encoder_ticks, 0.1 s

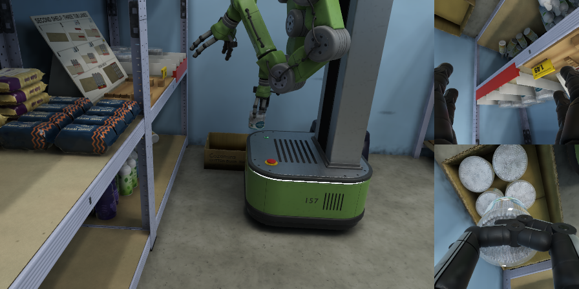R joints 75 -43 44 88 148 107 1, 150 -418 267, 4 0 -100, 33 94 1, 0, tips 18 27 95, 18 -4 117, -18 50 147, -18 -50 147. L joints -41 -23 57 111 132 134 27, 392 -85 610, 46 -43 -78, 79 59 13, 126, tips 18 74 147, 18 -74 147, -18 -74 147, -18 74 147. Torso joints 267. Base. Camera 296 1318 817, 4 -92 -39, -100 -5 3
2897,1562,2546,3044,3732,3265,2056,0,18,27,95,18,-4,117,-18,50,147,-18,-50,147,1579,1784,2691,3315,3548,3572,2350,126,18,74,147,18,-74,147,-18,-74,147,-18,74,147,267,0,0,2048

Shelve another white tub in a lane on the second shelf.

2777,1599,2586,3036,3716,3348,2070,0,18,28,101,18,-12,108,-18,34,146,-18,-34,146,1579,1784,2691,3315,3549,3572,2350,126,18,74,147,18,-74,147,-18,-73,147,-18,74,147,267,0,0,2048
